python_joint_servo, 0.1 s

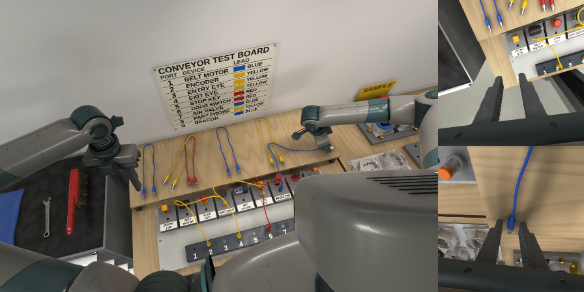R joints 71 47 -105 100 59 -93 -20, 531 -419 957, -8 -49 -87, 99 -15 0, 30. L joints 117 65 -121 127 102 -85 47, 428 361 1209, -16 3 -99, -17 -99 0, 30. Torso joints 934. Base. Camera 78 122 1861, 54 -7 -84, -23 -97 -6
right.servo_j([1.233, 0.822, -1.824, 1.739, 1.034, -1.616, -0.352])
right.gripper.move(0.030)
left.servo_j([2.043, 1.136, -2.104, 2.210, 1.786, -1.486, 0.826])
left.gripper.move(0.030)
torso.move(0.934)
base.move(0.000, 0.000, 0.000)

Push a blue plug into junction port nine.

right.servo_j([1.226, 0.822, -1.826, 1.735, 1.028, -1.609, -0.352])
